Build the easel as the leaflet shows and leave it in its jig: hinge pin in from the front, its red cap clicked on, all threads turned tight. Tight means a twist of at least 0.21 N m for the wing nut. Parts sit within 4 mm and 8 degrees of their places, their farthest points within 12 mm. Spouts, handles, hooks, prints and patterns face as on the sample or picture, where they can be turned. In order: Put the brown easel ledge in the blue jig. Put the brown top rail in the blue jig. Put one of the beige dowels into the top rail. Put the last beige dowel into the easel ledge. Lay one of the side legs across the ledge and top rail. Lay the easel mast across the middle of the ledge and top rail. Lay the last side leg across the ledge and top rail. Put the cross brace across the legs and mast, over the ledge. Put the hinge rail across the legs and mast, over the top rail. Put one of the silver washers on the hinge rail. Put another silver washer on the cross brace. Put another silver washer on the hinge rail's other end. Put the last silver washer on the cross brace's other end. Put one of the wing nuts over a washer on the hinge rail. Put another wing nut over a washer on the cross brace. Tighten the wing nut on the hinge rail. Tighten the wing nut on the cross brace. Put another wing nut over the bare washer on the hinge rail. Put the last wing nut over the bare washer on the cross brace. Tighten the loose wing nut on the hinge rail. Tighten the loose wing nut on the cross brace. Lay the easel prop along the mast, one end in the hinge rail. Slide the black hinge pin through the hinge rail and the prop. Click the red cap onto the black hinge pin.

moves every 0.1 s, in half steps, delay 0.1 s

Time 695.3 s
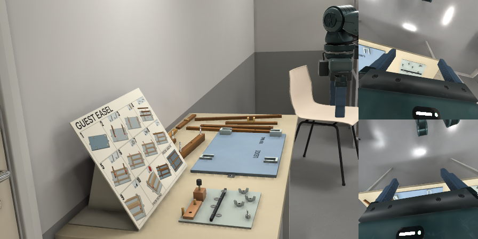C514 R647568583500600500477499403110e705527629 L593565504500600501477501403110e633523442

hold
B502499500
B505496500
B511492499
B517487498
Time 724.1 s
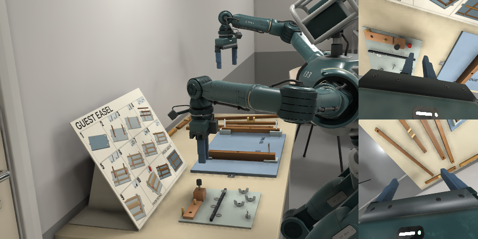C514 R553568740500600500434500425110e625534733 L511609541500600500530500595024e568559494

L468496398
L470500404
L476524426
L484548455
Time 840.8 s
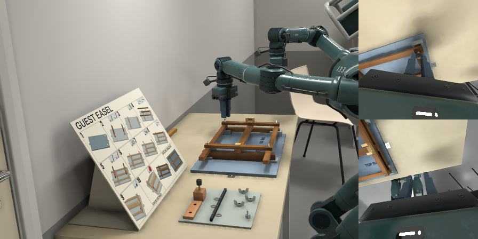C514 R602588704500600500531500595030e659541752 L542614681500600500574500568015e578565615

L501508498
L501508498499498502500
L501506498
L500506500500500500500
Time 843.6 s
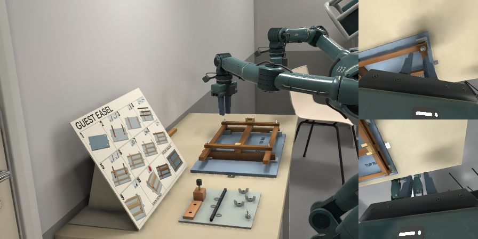C514 R603588704500600500531500595030e659541752 L540607670499600500571501571027e573561605

L482504391501490498500
L483506389501490498500
L483506389498490499500
L483506389498488499500
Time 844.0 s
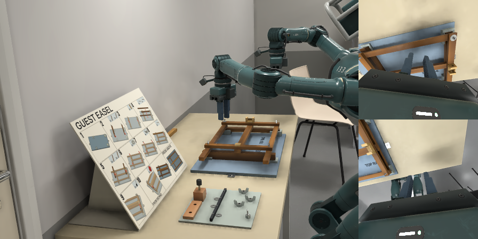C514 R603588704500600500531500595030e659541752 L537608649499600500566500575027e566562581

L483506389498488499500
L483506389500490500500
L483506389500490500500e514498402
Re503494499 L482504391499490497500
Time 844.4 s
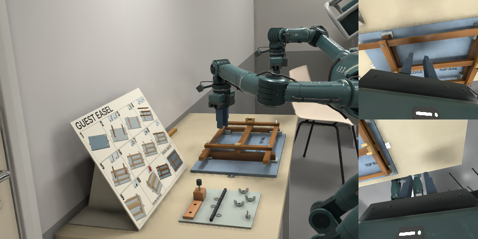C514 R603588704500600500531500595030e659541752 L534609625499600501559500581027e568563559

L482504391499488497500
L484506392500488500500
L483506389500490500500
L482504391498490499500
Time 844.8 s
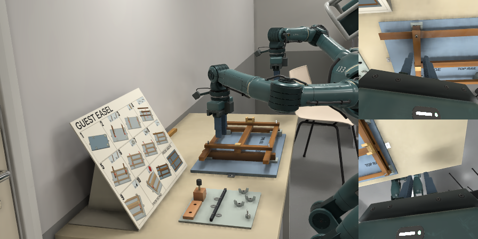C514 R603588704500600500531500595030e659540752 L530610601499600501552500585027e573564541

L482504391498490499500
L482506391500488500500
L482506391500488500500
L483504389500490500500
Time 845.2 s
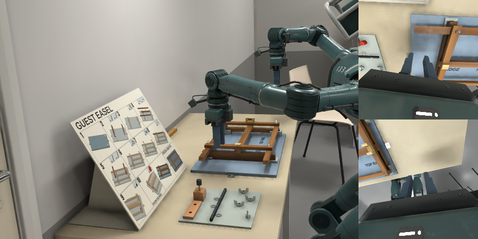C514 R603588704500600500531500595030e659540752 L526611575500600501544500590027e581566528

L483504389498490499500
L482506391498488499500
L482506391500488500500
L482504391500490500500
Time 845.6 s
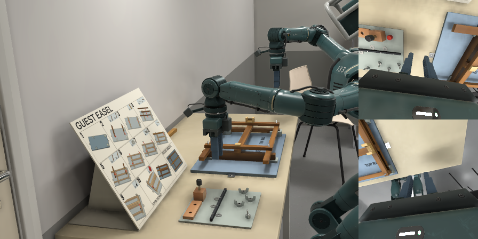C514 R602588704500600500531500595030e659540752 L523612554500600500538500593027e588567519

L482504391500490500500
L484510396500490500500
L487532417497492501500
L490552444497494501500
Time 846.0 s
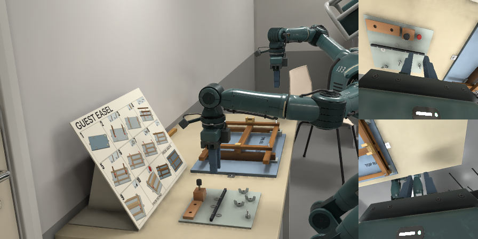C514 R603588704500600500531500595030e659540752 L520617531500600500531500595027e592569516

L496552472
L499538491
L499520502
L499506502
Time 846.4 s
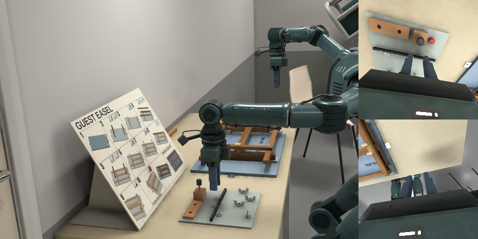C514 R603588704500600500531500595030e659540752 L519624529500600500530500595027e593571515

hold
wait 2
L499508502e501496498
L499520502e502500496
L499530502e500506500
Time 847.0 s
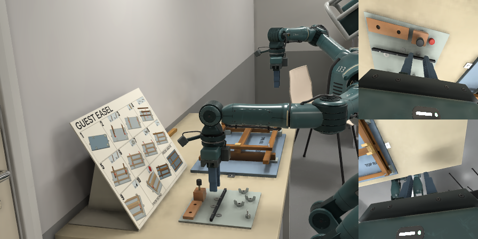C514 R602588704500600500531500595030e659540752 L519626529500600500530501595027e593571515

L499534502e500508500
L499530502e500504500
L500524500
L500512500
